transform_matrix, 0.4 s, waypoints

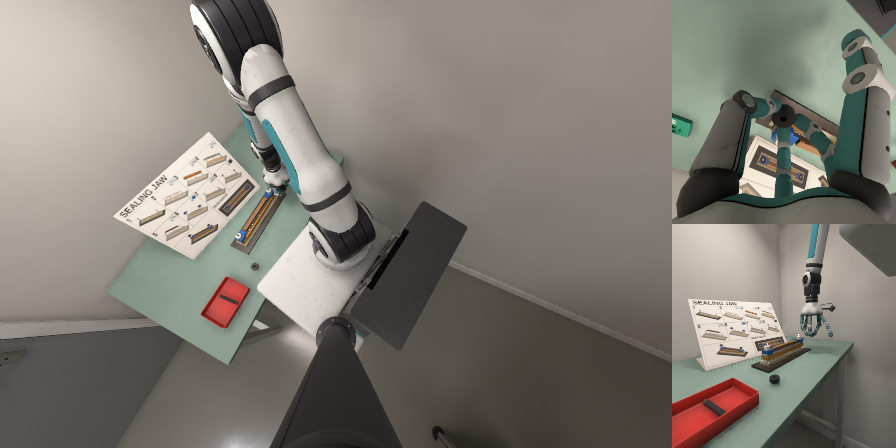R 447 -124 94, 0 0 -100, 19 98 0, 23, tips 0 -19 146, 92 -30 144, 12 16 146, -12 16 147, -93 -30 144. Base. Camera -25 141 927, 21 -29 -93, -81 -59 0
matrix: -0.982 0.191 0.000 0.447 0.191 0.982 -0.005 -0.124 -0.001 -0.005 -1.000 0.094; gripper: 0.023; thumb: 0.000 -0.019 0.146; index: 0.092 -0.030 0.144; middle: 0.012 0.016 0.146; ring: -0.012 0.016 0.147; little: -0.093 -0.030 0.144
base: 0.000 0.000 0.000

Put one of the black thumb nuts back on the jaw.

matrix: -0.783 -0.621 0.002 0.478 -0.621 0.783 0.002 -0.098 -0.003 0.000 -1.000 0.119; gripper: 0.009; thumb: 0.000 -0.011 0.142; index: 0.089 -0.029 0.145; middle: 0.006 0.010 0.142; ring: -0.007 0.009 0.143; little: -0.092 -0.030 0.144
